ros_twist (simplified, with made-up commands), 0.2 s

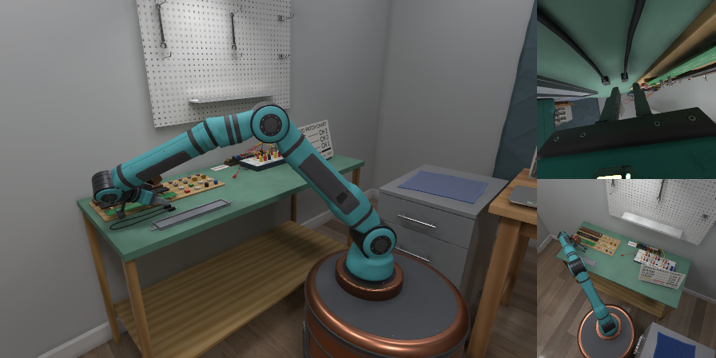R 633 550 785, 15 -83 -54, 98 17 0, 23. Base. Camera -418 1000 1252, 68 -65 -34, -70 -72 -2

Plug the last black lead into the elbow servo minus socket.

twist: {linear: {x: 0.004, y: -0.020, z: -0.050}, angular: {x: 0.00, y: 0.00, z: 0.00}}
gripper: {position: 0.023}
cmd_vel: {linear: {x: 0.000, y: 0.000}, angular: {z: 0.00}}
